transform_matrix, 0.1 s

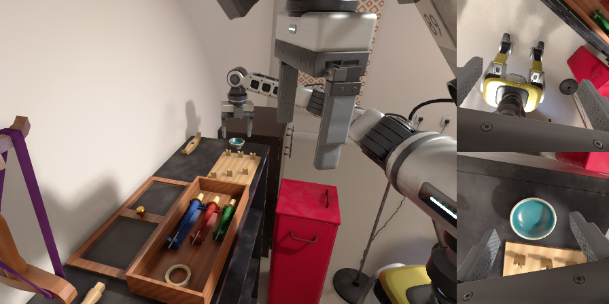R 304 -661 59, 0 0 -100, -100 4 0, 82. L 341 -22 346, 0 0 -100, 0 -100 0, 110. Base. Camera 464 246 469, -12 -88 -47, -99 14 0
right matrix: -0.043 -0.999 -0.001 0.304 -0.999 0.043 0.000 -0.661 0.000 0.001 -1.000 0.059; gripper: 0.082
left matrix: 1.000 0.001 0.001 0.341 0.001 -1.000 -0.003 -0.022 0.001 0.003 -1.000 0.346; gripper: 0.110
base: 0.000 0.000 0.000

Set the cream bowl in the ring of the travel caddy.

right matrix: -0.043 -0.999 0.001 0.304 -0.999 0.043 0.002 -0.661 -0.002 -0.001 -1.000 0.034
